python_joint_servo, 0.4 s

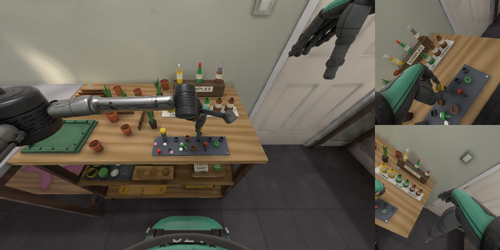R joints 89 70 -41 121 -98 103 -136, 425 -275 349, 0 -1 -100, 100 0 0, 96, tips 15 -12 123, 21 106 124, 4 106 125, -13 107 122, -28 104 102. L joints 87 28 -89 115 47 -76 70, 447 -49 91, -1 0 -100, -93 37 1, 8, tips 15 -30 124, 15 -63 125, 6 -43 72, -10 -40 63, -21 -39 57. Torso joints 253. Base. Head 0 42. Camera 133 0 463, 66 0 -75, 0 -100 0
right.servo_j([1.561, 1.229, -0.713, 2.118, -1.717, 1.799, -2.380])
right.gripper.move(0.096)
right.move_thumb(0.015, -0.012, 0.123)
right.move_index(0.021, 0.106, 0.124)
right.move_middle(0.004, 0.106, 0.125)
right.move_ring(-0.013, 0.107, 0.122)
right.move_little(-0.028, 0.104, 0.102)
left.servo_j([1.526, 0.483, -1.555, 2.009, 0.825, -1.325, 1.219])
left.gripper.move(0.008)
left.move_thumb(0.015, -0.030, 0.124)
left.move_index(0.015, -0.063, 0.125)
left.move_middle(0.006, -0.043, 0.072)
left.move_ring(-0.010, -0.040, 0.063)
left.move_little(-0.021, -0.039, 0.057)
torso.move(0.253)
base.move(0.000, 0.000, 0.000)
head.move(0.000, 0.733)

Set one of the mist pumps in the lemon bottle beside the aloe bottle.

right.servo_j([1.561, 1.227, -0.714, 2.117, -1.719, 1.799, -2.380])
left.servo_j([1.623, 0.499, -1.451, 1.930, 0.997, -1.353, 1.080])
left.gripper.move(0.000)
left.move_thumb(0.015, -0.039, 0.122)
left.move_index(0.016, -0.055, 0.124)
left.move_middle(0.006, -0.044, 0.067)
left.move_ring(-0.009, -0.040, 0.058)
left.move_little(-0.021, -0.040, 0.053)
